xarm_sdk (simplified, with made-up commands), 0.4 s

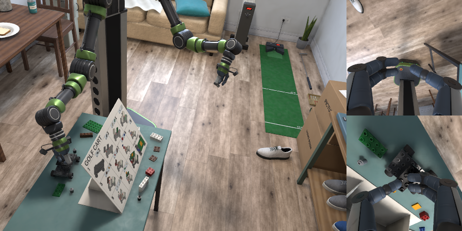R 418 -746 68, 0 2 -100, -99 14 0, 11, tips 0 -14 129, 12 14 131, -12 14 131. L 655 153 170, 0 0 -100, 5 -100 0, 20, tips 0 19 129, 12 -18 131, -12 -18 131. Base. Camera 1269 -1211 1142, -42 64 -64, 78 62 10
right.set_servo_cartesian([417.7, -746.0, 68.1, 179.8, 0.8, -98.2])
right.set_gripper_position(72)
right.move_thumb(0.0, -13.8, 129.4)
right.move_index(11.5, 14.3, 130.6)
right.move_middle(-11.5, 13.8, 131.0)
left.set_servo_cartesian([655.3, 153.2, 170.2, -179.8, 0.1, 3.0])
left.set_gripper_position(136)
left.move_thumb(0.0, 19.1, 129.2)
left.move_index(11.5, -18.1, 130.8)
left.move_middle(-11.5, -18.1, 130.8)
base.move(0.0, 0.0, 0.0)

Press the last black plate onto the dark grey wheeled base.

right.set_servo_cartesian([430.1, -772.5, 54.0, 180.0, 0.3, -99.7])
right.set_gripper_position(0)
right.move_thumb(0.0, -7.9, 126.0)
right.move_index(11.5, 9.3, 128.1)
right.move_middle(-11.5, 8.8, 128.5)
left.set_servo_cartesian([655.3, 153.4, 170.1, -179.7, 0.1, 3.0])
left.set_gripper_position(138)
left.move_thumb(0.0, 19.3, 129.3)
left.move_index(11.5, -18.4, 131.0)
left.move_middle(-11.5, -18.4, 131.0)
base.move(-0.1, 0.0, 0.0)
